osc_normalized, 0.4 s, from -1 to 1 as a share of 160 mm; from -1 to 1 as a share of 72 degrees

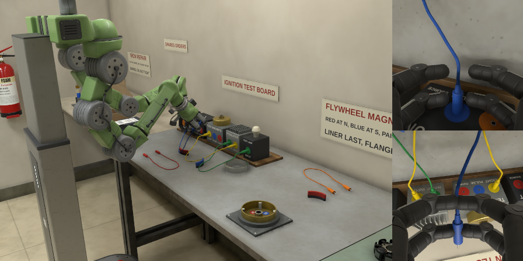R 508 -89 149, 64 16 -76, -6 99 16, 0, tips 20 -5 128, 18 4 129, -18 10 128, -18 -11 128. L 597 153 44, 1 -37 -93, 0 93 -37, 20, tips 19 19 131, 18 -17 130, -18 -18 130, -18 18 130. Base. Camera -373 -1564 673, 48 82 -30, 85 -52 -5

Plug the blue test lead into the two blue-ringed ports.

[0.000, 0.000, 0.000, 0.000, 0.000, 0.000, 1.00, 0.000, 0.000, 0.000, 0.000, 0.000, 0.000, 0.000, 0.000, 0.000, 0.000, 0.000, 0.000, 0.005, 0.004, 0.009, 0.000, 0.000, 0.000, 0.60, -0.003, -0.010, 0.000, 0.000, 0.012, 0.000, 0.000, 0.006, -0.001, 0.000, -0.006, -0.001, 0.000, 0.000, 0.000]
